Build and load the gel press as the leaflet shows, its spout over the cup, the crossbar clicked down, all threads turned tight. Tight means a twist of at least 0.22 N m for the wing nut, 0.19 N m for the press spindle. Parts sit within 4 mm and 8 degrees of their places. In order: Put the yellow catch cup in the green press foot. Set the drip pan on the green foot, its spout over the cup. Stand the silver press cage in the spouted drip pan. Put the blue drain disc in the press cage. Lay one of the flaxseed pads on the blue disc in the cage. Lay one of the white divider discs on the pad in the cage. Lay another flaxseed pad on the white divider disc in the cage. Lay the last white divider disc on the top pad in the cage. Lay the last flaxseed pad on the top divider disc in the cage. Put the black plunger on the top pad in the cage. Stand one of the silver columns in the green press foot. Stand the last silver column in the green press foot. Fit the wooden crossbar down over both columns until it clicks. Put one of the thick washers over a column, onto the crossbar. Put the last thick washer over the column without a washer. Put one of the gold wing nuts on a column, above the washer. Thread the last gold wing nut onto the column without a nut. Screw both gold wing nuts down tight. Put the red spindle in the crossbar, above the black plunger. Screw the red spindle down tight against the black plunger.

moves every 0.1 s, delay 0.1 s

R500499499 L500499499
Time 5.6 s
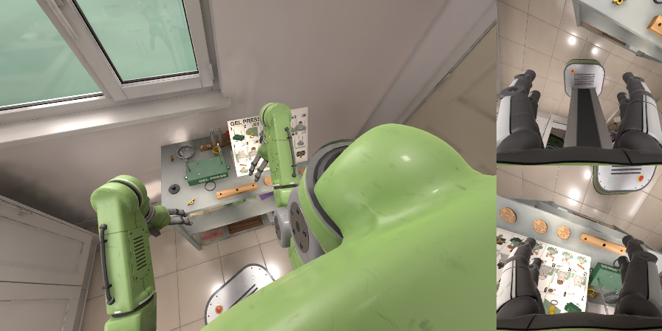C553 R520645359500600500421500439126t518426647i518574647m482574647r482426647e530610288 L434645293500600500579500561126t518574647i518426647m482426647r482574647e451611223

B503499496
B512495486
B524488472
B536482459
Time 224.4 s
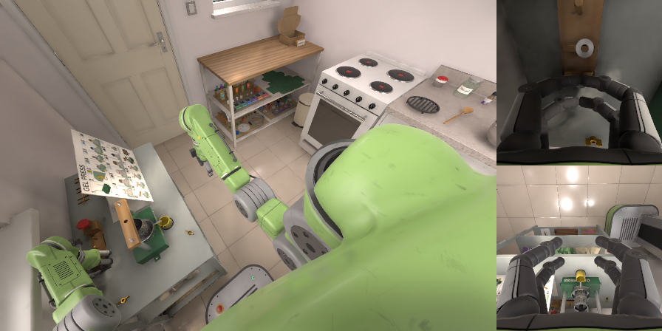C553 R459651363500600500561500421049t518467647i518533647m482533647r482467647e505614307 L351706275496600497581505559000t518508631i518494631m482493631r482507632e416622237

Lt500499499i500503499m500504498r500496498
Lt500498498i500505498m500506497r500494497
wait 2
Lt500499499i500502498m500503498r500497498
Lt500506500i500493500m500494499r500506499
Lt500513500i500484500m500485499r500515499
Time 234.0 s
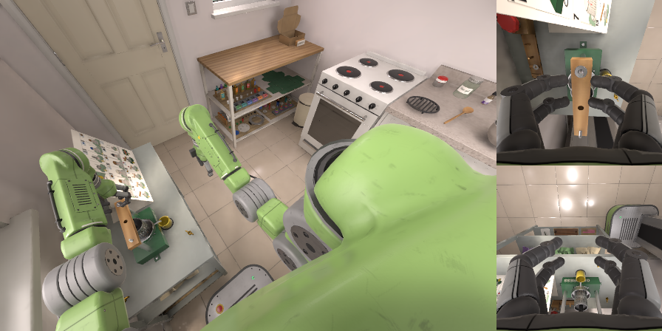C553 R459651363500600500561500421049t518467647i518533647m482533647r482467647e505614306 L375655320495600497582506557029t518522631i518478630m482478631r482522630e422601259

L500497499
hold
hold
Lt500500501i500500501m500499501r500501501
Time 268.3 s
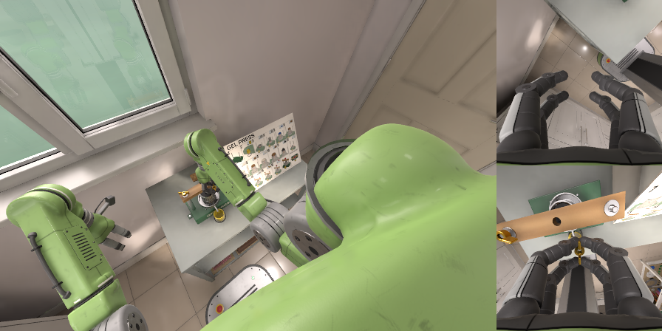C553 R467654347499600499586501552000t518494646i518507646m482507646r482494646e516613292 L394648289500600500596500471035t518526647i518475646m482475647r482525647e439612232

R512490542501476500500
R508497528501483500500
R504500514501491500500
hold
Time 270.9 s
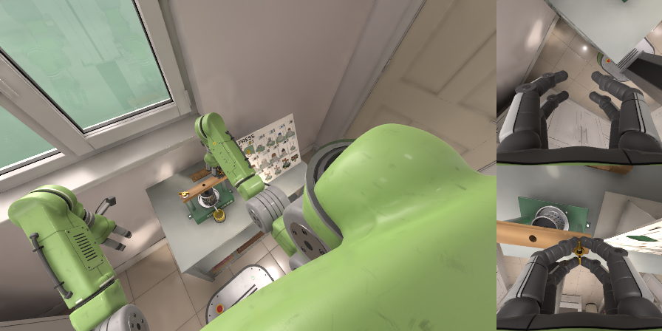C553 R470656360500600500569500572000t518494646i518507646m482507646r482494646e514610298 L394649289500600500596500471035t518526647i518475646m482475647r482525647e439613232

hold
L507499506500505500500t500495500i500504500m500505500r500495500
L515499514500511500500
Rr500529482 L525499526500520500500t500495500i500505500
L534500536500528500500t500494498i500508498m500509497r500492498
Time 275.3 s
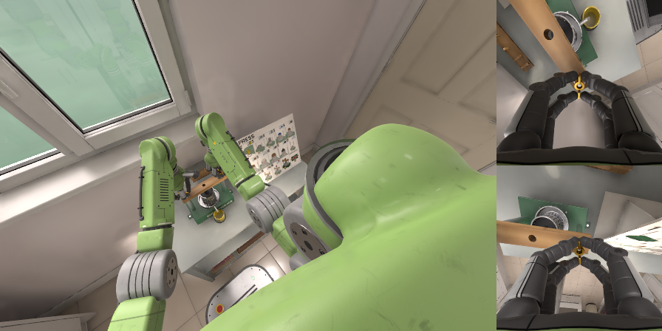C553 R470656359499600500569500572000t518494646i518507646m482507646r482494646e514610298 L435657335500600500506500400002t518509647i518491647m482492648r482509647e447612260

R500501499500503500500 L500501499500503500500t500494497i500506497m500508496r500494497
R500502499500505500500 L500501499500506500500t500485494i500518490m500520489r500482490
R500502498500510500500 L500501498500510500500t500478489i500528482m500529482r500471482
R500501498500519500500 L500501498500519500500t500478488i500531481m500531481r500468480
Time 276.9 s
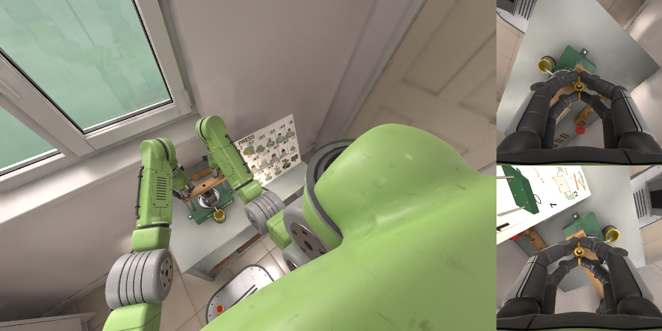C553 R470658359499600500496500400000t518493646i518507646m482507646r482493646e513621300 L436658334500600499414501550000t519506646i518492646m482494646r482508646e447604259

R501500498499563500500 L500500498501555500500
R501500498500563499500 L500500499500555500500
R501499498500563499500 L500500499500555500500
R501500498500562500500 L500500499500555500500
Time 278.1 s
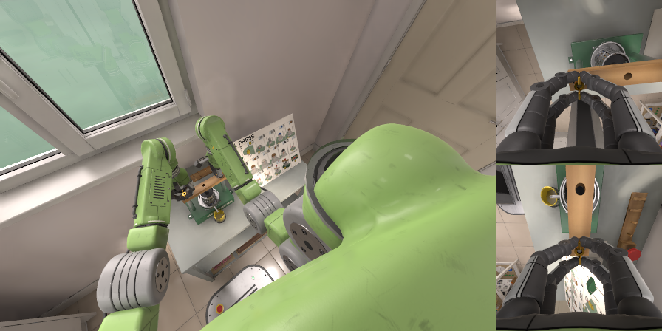C553 R470658360500600500467500594000t518494646i518507646m482507646r482494646e512623301 L435658335500600500598500519000t519506646i518493646m482494646r482508646e447599258

R501500498500561500500 L500500499500553499500
R501500498500554501500 L500500499500547500500e500500501
R501499498500546500500e501495499 L500500499500540500500e500504501
R502499499500539500500 L500500499500534500500
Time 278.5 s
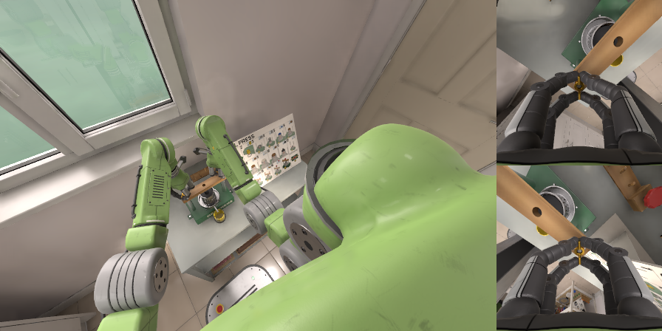C553 R470658359500600500538500592000t518494646i518507646m482507646r482494646e512623301 L436658334500600500590500457000t519506646i518492646m482494646r482508646e447600258

R502500500500525500500 L500500499500522500500
L500500499500510500500r500470482
L500500499
hold
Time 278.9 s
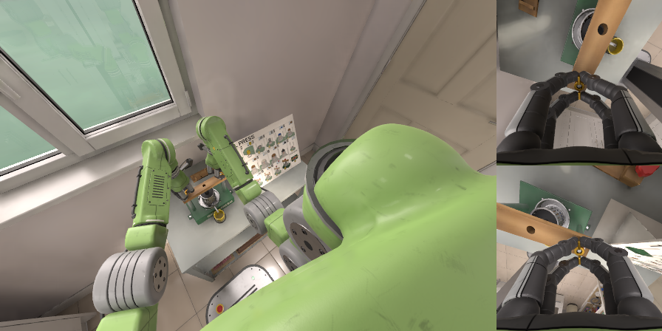C553 R470658360500600500552500585000t518493646i518507646m482507646r482493646e512623301 L436658335500600500583500445000t519506646i518493646m482494646r482508646e447597258

Rt500517491i500476486m500475485r500523487 Lt500483491i500525486m500524487r500475486
R501499499t500507497i500490496m500490496r500510496 L500500499500498500500t500493497i500510496m500510496r500490496
R501499498500498500500t500499500i500501500m500501500r500500501 Lt500501500i500499500m500499500r500501500
R501499498500497500500t500499500i500501500m500501500r500499500 L500500499500497500500t500501500
R501499499500497500500t500498499i500501499m500501499r500499499 L501500499500496500500t500501500i500498500m500499500r500501500
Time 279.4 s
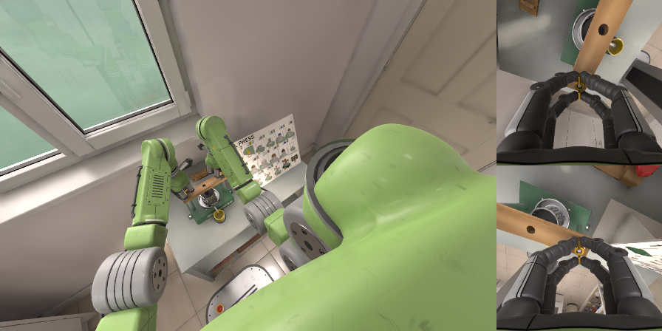C553 R470658359500600500551500586002t518492647i518509647m482509647r482491647e512623301 L435658335500600500585500447002t519509646i518491646m482492647r482510646e447597258

R500499499500494500500t500498499i500501499m500502499r500498499 L501500499500494500500t500501500i500498500m500498500r500502500
R500499499500491500500t500495500i500504500m500505500r500495500 L500500498500492500500t500504500i500495500m500494500r500505500
R500499498501486500500t500490501i500511500m500511501r500488500 L500499498500486500500t500512499i500490500m500487499r500511500
R501499498501480500500t500486501i500517500m500515501r500484500 L500499499500480500500t500518499i500486500m500483499r500514500
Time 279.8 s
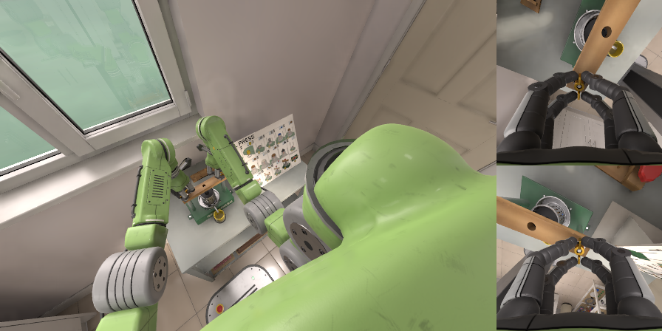C553 R470658359500600500540500592012t518486646i518514646m482514646r482486647e512623300 L435658334500600499591500458011t519514646i518486646m482486646r482514646e447598258

R500499498500473500500t500489500i500512500r500488499 L500499499500473500500t500512500i500488500m500488500
R500499499500466500500r500494500 L500499499501467501500
R500499499500458500500 L500500498500458501500
R501499499500451500500t500499500 L501499498500451500500
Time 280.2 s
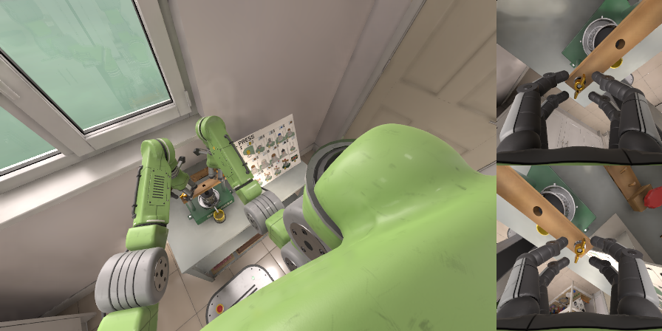C553 R470658359500600500502500600034t518475646i518525646m482525647r482475646e513621300 L435658334500600500600500494035t519526646i518475646m482475646r482525646e447600258

R500499499500446500500 L500499499500445500500
R500500499500443500500 L500499499501443500500
R500500499501442500500e500496500 L500499499500442500500e500506502
R500499499501442500500 L500499498500442500500
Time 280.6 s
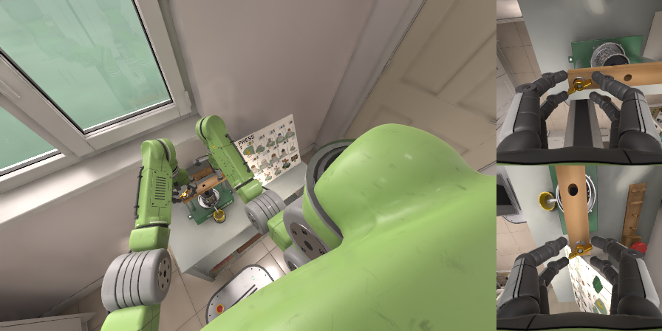C553 R470658359500600500432500573035t518475646i518526646m482525647r482474647e513618299 L435658334500600500575500566035t519526646i518475646m482475646r482525646e447604258

R500499498500442500500 L500499499500441500500
R500499498500442500500 L500500499500441501500
R500499499500442500500 L500500499500441500500
R500499499500442500500 L501500498500442500500
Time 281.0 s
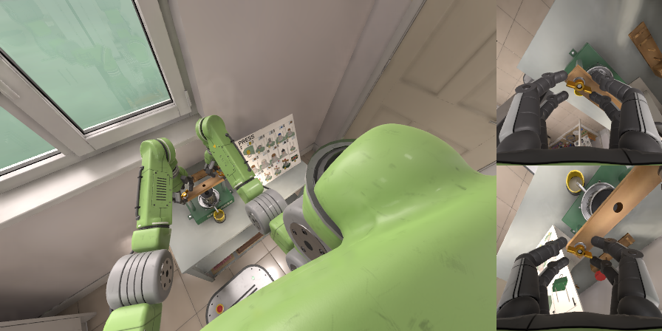C553 R470658359500600500401500489035t518475646i518526646m482525647r482474647e514614298 L435658335500600500491500600035t519526646i518475646m482475646r482525646e447607259

R500499499500442500500 L500499499500442500500
R500499499501442500500 L500499499500441500500
R500499498501442500500 L500499499500441500500
R500499498500442500500 L500500498500441500500
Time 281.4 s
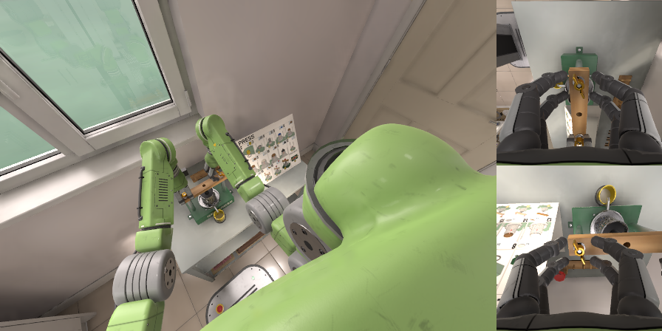C553 R470658359500600500440500420035t518475646i518526646m482525647r482474647e514611298 L435658334500600500420500560035t519526646i518475646m482475646r482525646e447612260

R500499499500442500500 L500499499500442500500
R501499499500442500500e500498501 L500499499500442500500e499506503
R501499499501442500500 L500499499500442500500
R500499499501441500500e499501500 L500500498500441500500e499503502
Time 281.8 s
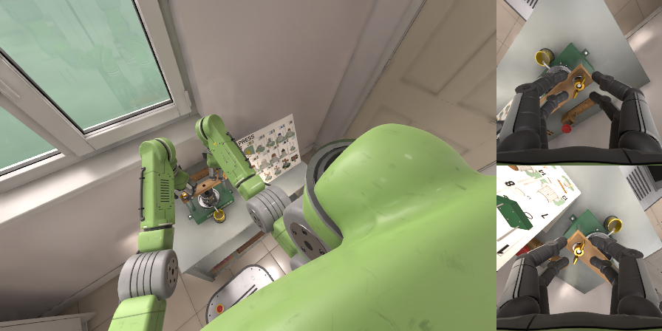C553 R470657359500600500508500400035t518475646i518526646m482525647r482474647e514608297 L435658335500600500400500493035t519526646i518475646m482475646r482525646e447614260

R500499498500442500500 L500499499500441500500
R500499498500442500500 L500500498500441500500
R500499499500442500500e499503501 L500499499500441500500e499505502
R500500499500442500500 L500499498500442500500
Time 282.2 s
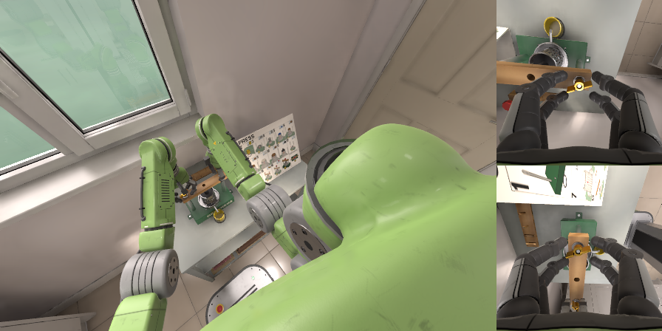C553 R470657359500600500579500438035t518475646i518526646m482525647r482474647e514607297 L435657334500600500439500421035t519526646i518475646m482475646r482525646e447616261

R500499499500441500500 L500499499500442500500
R500498499501442500500 L500499499500442500500
R500499498501442500500 L500500498500441500500e500503502
R500500498500442500500 L500499498500441500500
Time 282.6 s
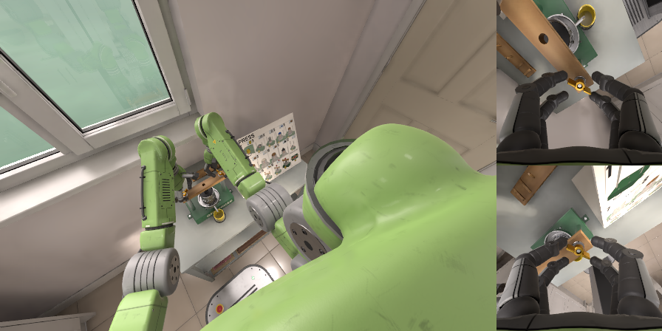C553 R470656359500600500599500516035t518475646i518526646m482525647r482474647e515604297 L436657334500600500517500401035t519526646i518475646m482475646r482525646e447618262

R500499498500441500500 L500498499500441500500
R500500499500444500500 L500500498500444500500
R500499499500463500500 L500499499500463500500
R500499499500484500500 L500500499500484500500
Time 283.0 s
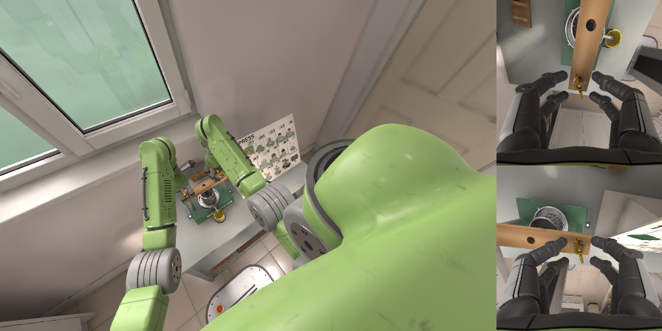C553 R470658359500600500558500582035t518475646i518526646m482525647r482474647e515601297 L435658334500600500582500443035t519526646i518475646m482475646r482525646e446621263

hold
hold
hold
hold
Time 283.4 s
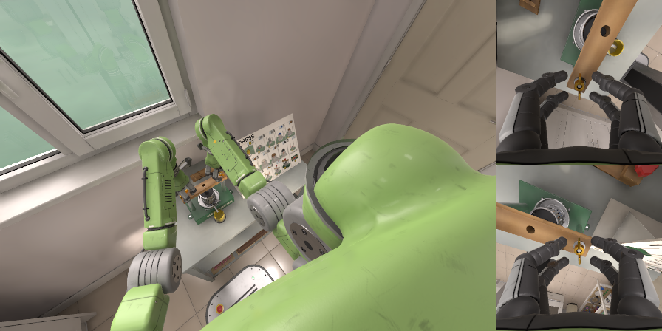C553 R470658359500600500552500585035t518475646i518526646m482525647r482474647e515601297 L435658335500600500586500448035t519526646i518475646m482475646r482525646e446621263

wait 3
R500499498500501500500t500504500i500496500m500495500r500505500e499505501 L500499498500501500500t500496500i500504500m500504500r500495500
R500499498500502500500e499507501 L500499498500502500500
Rt500504500i500496500m500495500r500505500e499507501 Lt500496500i500504500m500504500e499499501
R500499499500499500500t500504500i500496500m500495500r500505500 L500499499501499500500t500496500i500504500m500504500r500495500
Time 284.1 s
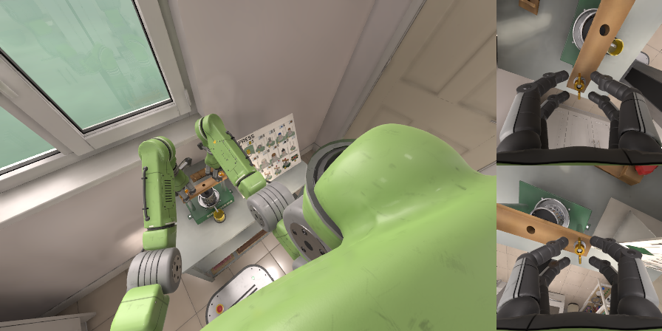C553 R470657359500600500554500584028t518479646i518522646m482521647r482479647e515603297 L435657334500600499585499447028t519522646i518478646m482478646r482521646e446620263

R500499499500499500500t500504500i500496500m500495500r500505500 L500499499501499500500t500496500i500504500m500504500r500495500
R500499499500501500500t500504500i500496500m500495500r500505500 L500499499500501500500t500496500i500504500m500504500
R500499499500503500500t500504500i500496500m500494500r500505500e499508501 L500499498500503500500t500496500i500504500m500504500r500495500e499497502
R500500499500504500500t500504500i500496500m500495500r500505500 L500499498500503500500t500496500i500504500m500504500r500495500
